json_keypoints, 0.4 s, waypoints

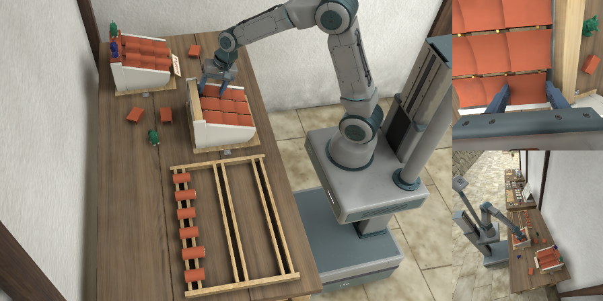R 485 -292 109, 32 -2 -95, 95 -5 32, 65. Base. Camera 690 795 1169, -14 -60 -79, -97 23 1
{"arm": {"points": [446.7, -289.6, 222.8, 445.3, -289.6, 95.5, 525.6, -293.9, 123.0]}, "base": [0.0, 0.0, 0.000]}

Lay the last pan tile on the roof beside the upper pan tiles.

{"arm": {"points": [446.8, -290.0, 222.7, 438.3, -289.6, 92.9, 532.8, -294.6, 125.3]}, "base": [0.2, 0.0, 0.000]}
